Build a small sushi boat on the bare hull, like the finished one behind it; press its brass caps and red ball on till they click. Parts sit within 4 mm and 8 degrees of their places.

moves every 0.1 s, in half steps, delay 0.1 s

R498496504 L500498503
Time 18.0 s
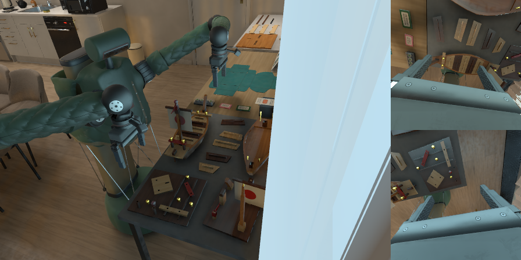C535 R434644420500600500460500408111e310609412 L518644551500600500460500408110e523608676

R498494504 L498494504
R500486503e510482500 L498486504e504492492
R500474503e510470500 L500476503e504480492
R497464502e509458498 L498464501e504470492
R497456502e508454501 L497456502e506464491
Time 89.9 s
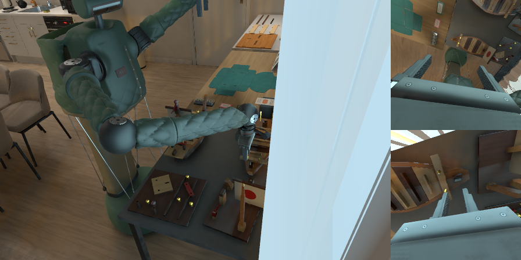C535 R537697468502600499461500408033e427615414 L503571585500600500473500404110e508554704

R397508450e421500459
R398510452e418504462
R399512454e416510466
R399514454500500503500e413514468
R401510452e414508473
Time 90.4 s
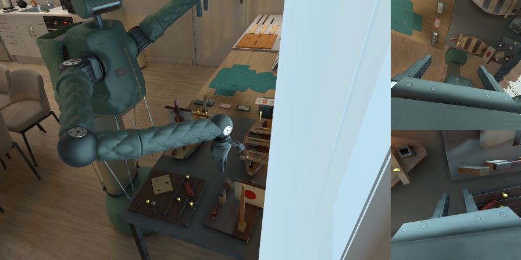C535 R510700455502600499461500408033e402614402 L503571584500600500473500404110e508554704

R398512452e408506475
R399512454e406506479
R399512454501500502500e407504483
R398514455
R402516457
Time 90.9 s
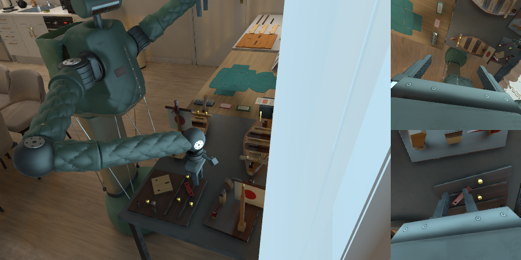C535 R483704442501600500461500408033e373615395 L503571584500600500473500404110e508553704

R415516461
R431522469
R451526479
R474522489
R489512498
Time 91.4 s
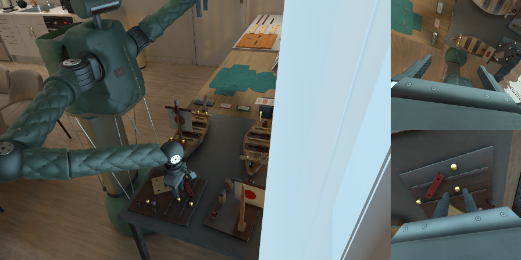C535 R465710433501600500461500408033e351617394 L502571584500600500473500404110e508554704

R496504501
hold
hold
hold
R500496503
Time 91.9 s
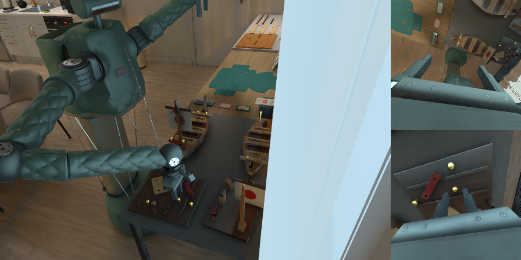C535 R464712433501600500461500408033e349618394 L503571584500600500473500404110e508554704

hold
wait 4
R499496506
hold
R501496504
hold
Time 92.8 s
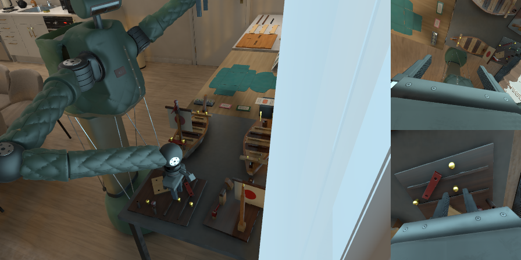C535 R464711433501600500461500408033e350618394 L503571584500600500473500404110e508554704

hold
R500508503
R498520504498498501500
R498530504
R500532503e524504499
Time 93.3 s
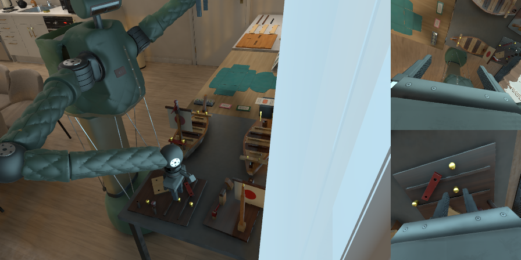C535 R464714433500600500462500408033e351618394 L503571584500600500473500404110e508554704

R498526501
R498514501500500500500
R497506502
hold
hold
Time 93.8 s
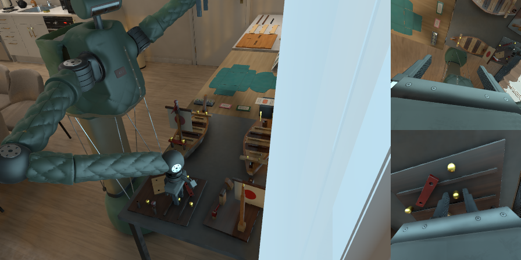C535 R464720433500600500462500407033e353619394 L503571584500600500473500404110e508554704

R500496503500500500467
hold
hold
hold
hold
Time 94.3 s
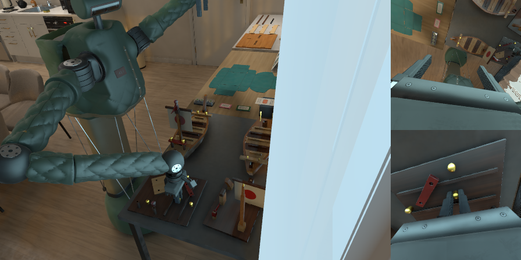C535 R464721433500600500462500407014e353619394 L503571584500600500473500404110e508554704

hold
R498486501
R502472503
R520454513
R542446526
R565450539
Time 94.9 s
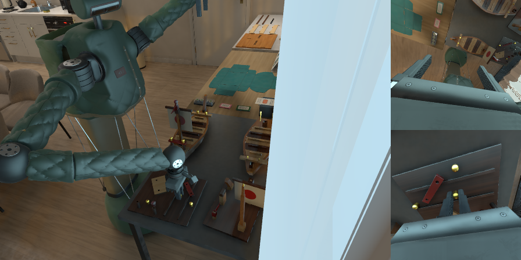C535 R467714435500600500462500407014e354618393 L502571584500600500473500404110e508554704

R578460546
R585468549
R587472552e608492513
R587474552
R586476550
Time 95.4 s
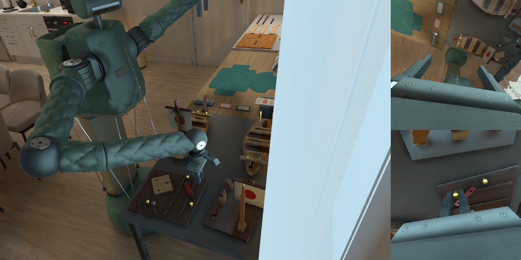C535 R489705447500600500462500407014e376616395 L503571584500600500473500404110e508554704

R586478550
R587478552
R586478550e605496536
R587478552
R588478549
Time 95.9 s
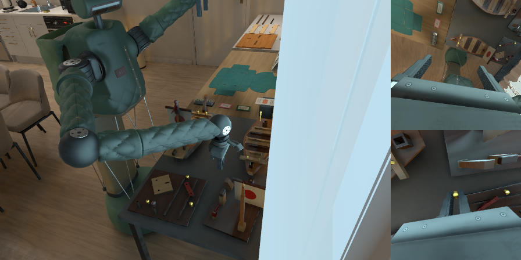C535 R513700460499600500462500407014e402615402 L503571584500600500473500404110e508554704

R586478550
R582482548
R581486547
R569494541
R554504532e566506543
